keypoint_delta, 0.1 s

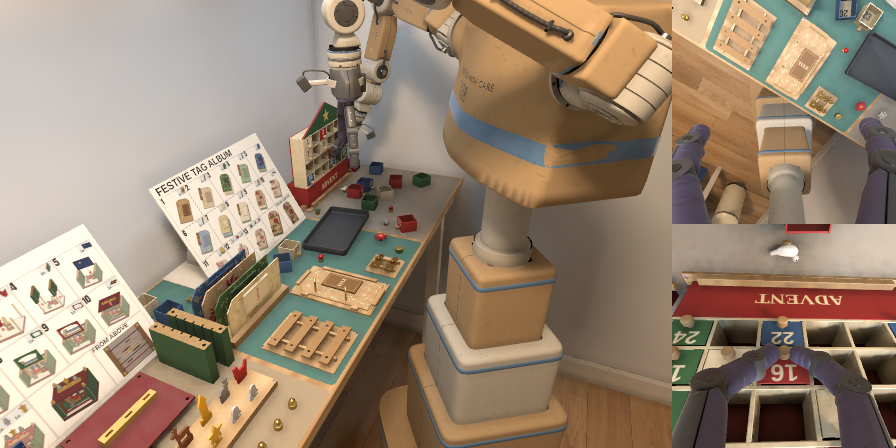R -27 540 1444, -46 87 18, -44 -4 -90, 7, tips 0 -12 146, 0 12 147. L 8 298 828, 0 100 0, -14 0 99, 126, tips 0 75 146, 0 -74 147. Base. Camera 679, -2 49 87, 100 5 0

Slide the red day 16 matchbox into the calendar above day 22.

R497500502502500504498500496t500498500i500502500 L500500500500500499500500499 B500500500
